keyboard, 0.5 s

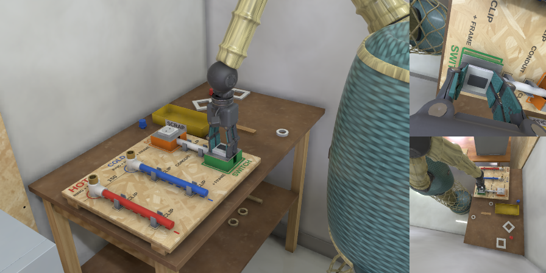R 36 646 1050, 0 100 0, -82 0 57, 49. Base. Camera 739, -2 50 87, 100 3 0

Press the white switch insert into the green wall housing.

> z13
